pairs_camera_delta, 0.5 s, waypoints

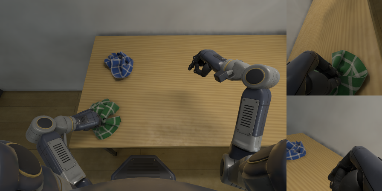R 196 -111 576, -40 22 89, -24 -96 13, 0, tips 21 44 81, 18 48 125, 6 44 74, -10 40 66, -22 39 59. L -219 138 656, -1 33 95, -89 43 -16, 0, tips 19 -49 123, 22 -58 128, 7 -47 125, -12 -47 121, -27 -48 109. Base. Head 0 60. Camera 1479, 0 -50 -87

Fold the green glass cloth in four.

R: position x=+0 y=+0 z=+0 grip=+1 thumb thumb_x=-1 thumb_y=+1 thumb_z=+0 index index_x=-1 index_y=+0 index_z=+0 middle middle_x=+0 middle_y=+0 middle_z=+1 ring ring_x=+0 ring_y=+0 ring_z=+0 little little_x=+0 little_y=+0 little_z=+0 | L: position x=+15 y=-40 z=-46 rotation rx=+2.8 ry=+5.5 rz=-1.8 thumb thumb_x=+1 thumb_y=-32 thumb_z=-20 index index_x=-4 index_y=+29 index_z=-13 middle middle_x=-2 middle_y=+10 middle_z=-7 ring ring_x=+0 ring_y=+0 ring_z=+0 little little_x=+0 little_y=-1 little_z=+0 | head pan=-0.1 tilt=+0.0
